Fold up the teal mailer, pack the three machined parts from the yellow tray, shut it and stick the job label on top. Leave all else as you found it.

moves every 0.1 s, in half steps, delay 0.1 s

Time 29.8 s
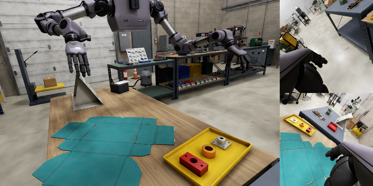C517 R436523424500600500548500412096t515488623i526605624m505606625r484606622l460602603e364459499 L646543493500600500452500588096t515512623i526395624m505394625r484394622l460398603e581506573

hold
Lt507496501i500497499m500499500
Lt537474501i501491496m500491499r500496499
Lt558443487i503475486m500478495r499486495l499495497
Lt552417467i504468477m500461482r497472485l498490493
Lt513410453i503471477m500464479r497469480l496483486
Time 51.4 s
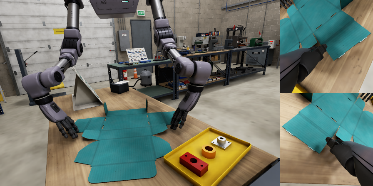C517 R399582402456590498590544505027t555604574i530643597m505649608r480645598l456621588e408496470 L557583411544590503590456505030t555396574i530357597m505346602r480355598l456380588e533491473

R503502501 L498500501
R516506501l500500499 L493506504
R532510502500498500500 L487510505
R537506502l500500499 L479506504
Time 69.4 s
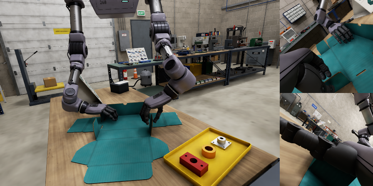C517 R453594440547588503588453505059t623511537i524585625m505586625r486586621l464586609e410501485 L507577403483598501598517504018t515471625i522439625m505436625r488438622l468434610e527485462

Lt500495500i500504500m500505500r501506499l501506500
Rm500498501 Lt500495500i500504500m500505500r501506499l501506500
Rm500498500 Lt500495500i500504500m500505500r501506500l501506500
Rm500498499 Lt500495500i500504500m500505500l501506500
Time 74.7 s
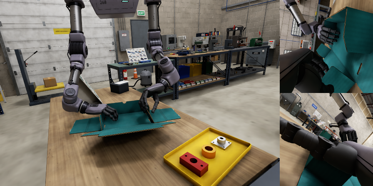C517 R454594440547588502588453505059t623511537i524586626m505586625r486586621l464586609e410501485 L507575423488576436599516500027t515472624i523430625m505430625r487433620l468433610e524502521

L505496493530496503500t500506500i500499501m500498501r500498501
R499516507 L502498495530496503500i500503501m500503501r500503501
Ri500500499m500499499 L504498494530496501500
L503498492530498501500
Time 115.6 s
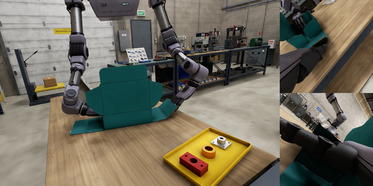C517 R457594434548588500587453514059t623511537i524585625m505585624r486585622l464586610e412503480 L557591458510599502597490522030t556396575i530357597m505346602r480355597l456378585e551500524

L464496496498500514500
Ri500499501 L466484495m500503503
L467476496500500504500i500499499m500498497
Ri500498502 L468470498r500502502
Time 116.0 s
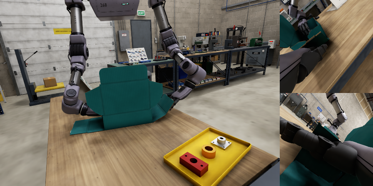C517 R457594434547588500587453514059t623511537i524586625m505585624r486585622l464586610e412503481 L549589457502600501598498522028t556396575i530358598m505350606r480356599l456378585e550501524

L475472499m500495494
Ri500499499 L487484500m500497496r500500499
Ri500500499 Lm500497495
Ri500502498 Lm500497495
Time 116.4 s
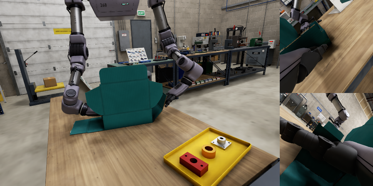C517 R457594434548588500587453514059t623511537i524586625m505585624r486585622l464586610e412503481 L544585456501600501598499522029t556396575i530356596m505348603r480356599l456378585e547501527

Ri500500499 Lm500497496r500499499
Ri500499499 Lm500498498
Ri500498500 Lm500498497
Ri500499501 Lt504502501i500501501m500500501
Lt523523511i500503503m500503502
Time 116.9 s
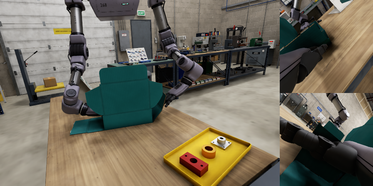C517 R456594434547588499587453514059t623511537i524586624m505585624r486585622l464586610e412503481 L544585456501600501598499522029t556396575i530356597m505347602r480355598l456378585e547501527

Ri500499501 Lt527560529i499507506m500509504r500503502
Ri500498501 Lt502597540i499507505m500514503r500505502l500498498
Lt452614528i499506504m500511500r501509503l499497497
Ri500497501 Lt439588509i499505503m500509498r501505501
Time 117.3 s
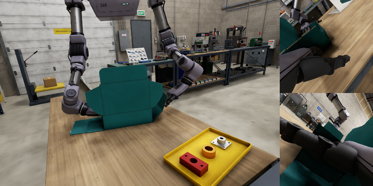C517 R456594434547588500587453514059t623511537i524586626m505585624r486585622l464586610e412503481 L544585456501600501598499522096t568485617i529365603m505363608r480361601l455376583e548501527

Ri500496501 Lt449552490m500504497l500499498
Ri500495500 Lt479520490i500502501r500503501
Lt490512491m500500498r500503501
Lt496503496
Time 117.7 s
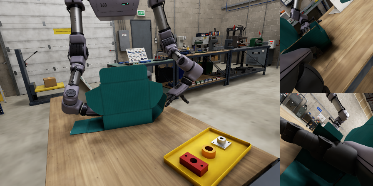C517 R456594434548588500587453514059t623511537i524586626m505585625r486585622l464586610e412503480 L544585456501600501598499522096t519536610i529368605m505368605r481365602l455377584e547501527

Lt497501498
hold
Li500502502m500500501r500502501l501502503
L487490502t499498502i499505505m500503505r501505505l501505506
L473476500t499494504i499509508m500507508r501508507l502508508
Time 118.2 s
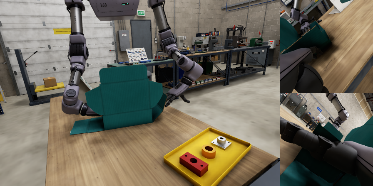C517 R457594434548588500587453514059t623511537i524585626m505585624r486585622l464586610e412503480 L544584456501600501598499522096t516538607i529369606m505368605r481368602l456378586e547501527

L466470499t499492508i499510509m500509509r501510509l502509509
L466470499t500490508i499511508m500510508r501511509l502510508
L470474499t500489507i499511508m500510508r501511508l502510508
L470476497499500503500t500489505i499512507m500510507r501512508l502510507
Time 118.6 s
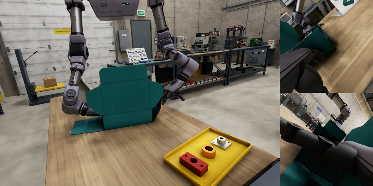C517 R457594434548588500587453514058t623511537i524585626m505585624r486585622l464586610e412503480 L537578455501600501598499522096t515528615i527381616m505381617r482380613l458389597e544502529

L471480496t500490504i499512507m500509506r501512507l502509506
L474482497i499511506m500509504r501512505l502509505
L473482496501500502500t500496501i499511504m500509502r501511503l502508504
L476486496t500497502i499511502m500510501r501511501l501505503
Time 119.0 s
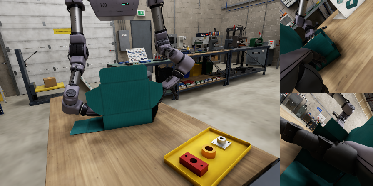C517 R457594434548588500587453514059t623511537i524585626m505585624r486585622l464586610e412503480 L531573453499600500598501522096t515516620i526396625m505397625r484396621l461402605e538503530

L479490497499500503500t500494503i499509501m500510500r501510500
L479492499500500504500t500491504i499508500m500509500r501511500
L482494500500500504500t500489503i499509500m500509500r501511500l501503502
L487494500498500505500t500490501i499511500m500509500r501511500l501506502
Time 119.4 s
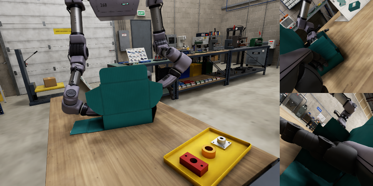C517 R457594434548588500587453514058t623511537i524585626m505585624r486585622l464586610e412503480 L526571452497600500598503522084t515508624i525408626m505410625r485410622l462405607e535504530

L487496500t500490500i499511500m500510500r501511500l502508503
L487498500500500504500t500490500i499511500m500505500r500505500l502508502
L484498499500500504500t500489500i500504500m500505500r500505500l502508501
L487498500498500505500t500489500i500504500m500503500r500503500l501505500
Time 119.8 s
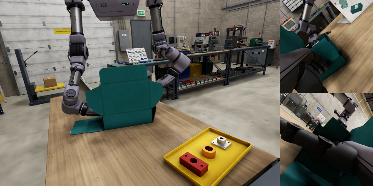C517 R457594434548588500587453514059t623511537i524585626m505585624r486585622l464586610e412503480 L523570451494600499597506522062t515497625i523420626m505419625r486419622l464414610e534504530

L484498499498500505500t500489500l501504500
L482498500499500507500t500496500i500505500m500502500l501504500
L479498499499500507500t501485498i499510498m500504499l501504500
L479498499500500504500t501477496i499513498m500506499
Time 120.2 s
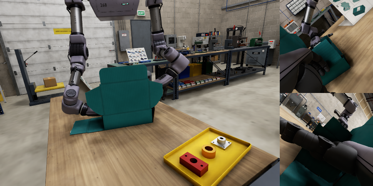C517 R457594434548588500587453514058t623511537i524585626m505585624r486585622l464586610e412503480 L519570451489599498597511522048t515487625i523424626m505424625r486421622l465420610e532504530

L479500497500500504500t500499500i500497500m500497500
L479500497499500507500m500493501
L477502498499500507500t499513502m500491501
L478504500499500507500m500493501
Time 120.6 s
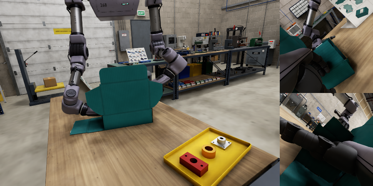C517 R457594434548588500587453514058t623511537i524585626m505584624r486585622l464586610e412503481 L514569449485599497596516522043t515482624i523424625m505425625r486422622l465422609e529504528

L478504500499500507500m500493501
L475506499499500507500i500496500
L472510498499500507500i501494501m500492502
L475510499498500505500i501491501m500490502
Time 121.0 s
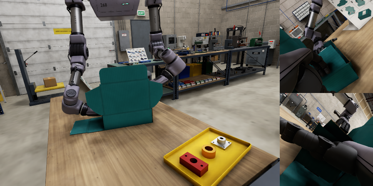C517 R457594434548588500587452514058t623511537i524585626m505584624r486585622l464586610e412503480 L511570448480598496596520522041t515484624i523430624m505426624r486422622l465422609e528505528

L478512500500500504500i501489502m500490503
L480516501500500504500i501491501
L485518501497500508500i501494501
L487520502497500513500i500501500m500498501
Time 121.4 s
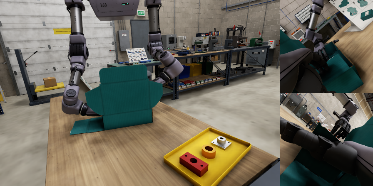C517 R457594434548588500587453514058t623511537i524585626m505584624r486585622l464586610e412503481 L506572447476597495594525521051t515484624i524419626m505418626r486422622l465422609e525505526

L494520501495500507500i500504500m500500501
L501518497490500498500m500502500
L503516496485500492500i500503500m500504500
L506518495482500487500i500503499m500504499
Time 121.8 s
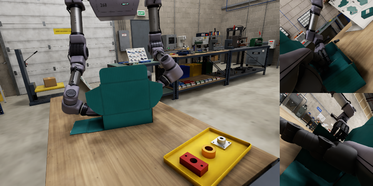C517 R457594434548588500587453514059t623511537i524585626m505585624r486585622l464586610e412503480 L504575446472595489594529519051t515484624i524420626m505417627r486422622l465422609e526505525

L504520496484498486500i500504499m500504499
L504520496488496486500i500504499m500503499
L504522496491496482500i500505500
L504524498492498479500
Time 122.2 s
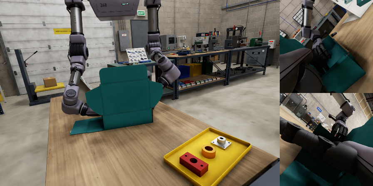C517 R457594434548588500587453514059t623511537i524585626m505585624r486585622l464586610e412503480 L506579444482596478596522518048t515484624i523421625m505421626r486422622l465422609e523505527

L501526497496496479500
L502528499498496479500i500504500
L502518499499498485500
hold
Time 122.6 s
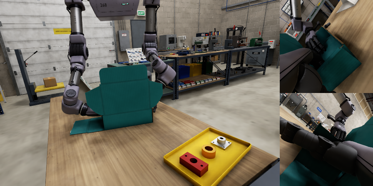C517 R457594434548588500587453514059t623511537i524586626m505585624r486585622l464586610e412503480 L506584443497597475598508520047t515484624i523423625m505422626r486422622l465422609e516505527

hold
hold
L506508504t500498500i500501500m500502500r500502500l500501500
L509514504t500495500i500501500m500505500r500505500l501504500
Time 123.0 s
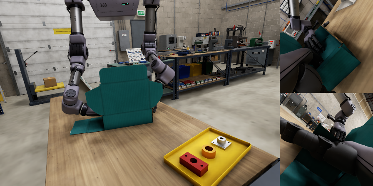C517 R457594434548588500587453514059t623511537i524586626m505585624r486585622l464586610e412503480 L506585443498597475598507520047t515484624i523423625m505422626r486422622l465422609e515504527

Li500500501m500505500
Lt500495500i500501500m500501500r500505500l501504500
L502502504t500496500i500500499m500499500r500505500l501504500
Lt500496500i500500499r500501500l501504500
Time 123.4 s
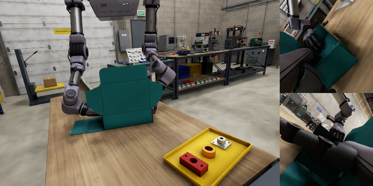C517 R457594434548588500587453514059t623511537i524586626m505585624r486585622l464586610e412503480 L507586443498597475598507520040t515478625i523423625m505424626r487427622l466427609e516505526

Lt500496500l501504500
Lt500496500l501505500
Lt500496500l501505500
Lt500496500l501505500
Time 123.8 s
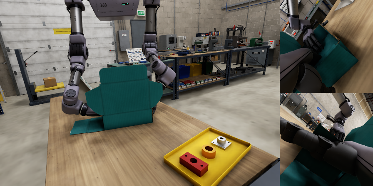C517 R457594434548588500587453514059t623511537i524586626m505585624r486585622l464586610e412503480 L507586443498597475598507520036t515474625i523422625m505423626r487426622l467431610e516505526

Lt500496500l500500499
Lt500496500l500499500
Lt500496500
Lt500496500
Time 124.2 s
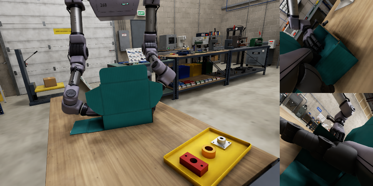C517 R457594434548588500587453514059t623511537i524586626m505585624r486585622l464586610e412503480 L507586443498597475598507519032t515470625i523422625m505423626r487426622l467431609e516505526

Lt500496500
Lt500496500
Lt500496500
Lt500496500
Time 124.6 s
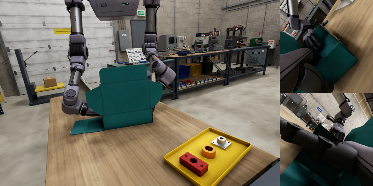C517 R457594434548588500587453514059t623511537i524586626m505585624r486585622l464586610e412503480 L507586443498597475598507520028t515465625i523422625m505423626r487426622l467430610e516505526

Lt500496500
Lt500496500
Lt500496500
Lt500496498i500502500m500503499l499497500
Lt502483492i499510499m500506498r500503499l499498500
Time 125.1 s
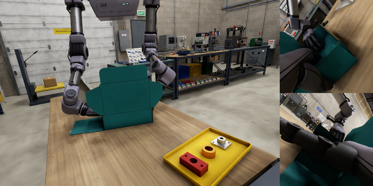C517 R457594434548588500587453514059t623511537i524586626m505585624r486585622l464586610e412503480 L507586443498597475598507520023t515461625i523422625m505423626r487426622l467430610e516505526

Lt503472485i499516497m500510497r500505499
Lt504470484i499517497m500510498r500506499l500501500
L496498502500498500500i499514497
hold
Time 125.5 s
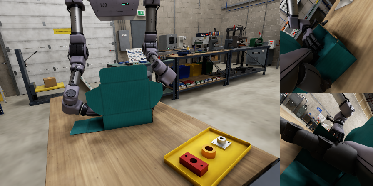C517 R457594434548588500587452514058t623511537i524585626m505584624r486585622l464586610e412503480 L508586443499597475598506520012t515456622i523429624m505429624r487429621l467428610e516505526

Lt505474486m500505498r500503500l500502500
Li499509498m500504499r500503500
Lm500504499l500502500
Lm500504499r500504499l500503499
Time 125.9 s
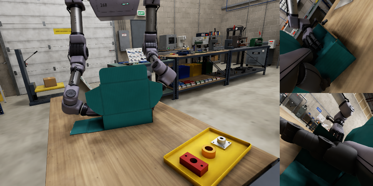C517 R457594434548588500587452514058t623511537i524585626m505584624r486585622l464586610e412503480 L509586443500597475598506520004t515452621i522434624m505433623r487432621l467430610e516505527

Lt505474487i499509498m500505499
hold
Lt506474486l500501500
Li499509497
Lt506475486
L492498502t502487494i500504499m500502499r500501500
L493500504t499500500i500499500m500499500r500499500l500500499
L496500504l500499500
Lt500500499i500499500m500499500r500499500
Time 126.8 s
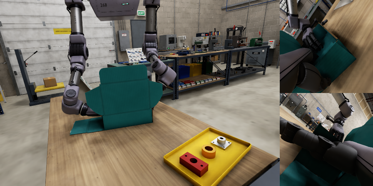C517 R457594434548588500587452514058t623511537i524585626m505584624r486585622l464586610e412503480 L508586443499597475598506520007t514455623i522433624m505433624r487432621l468432609e516505527

L497500504496498500500t501500499i500499500m500499500r500499500l500498500
L497498504492498497500t501500499i500498500m500498500r500498500l500498500
L499496503484500495500t501502499i500496500m500496500r500496500l499496500
L500494500476500492500i500498500m500498500r500498500l500498500
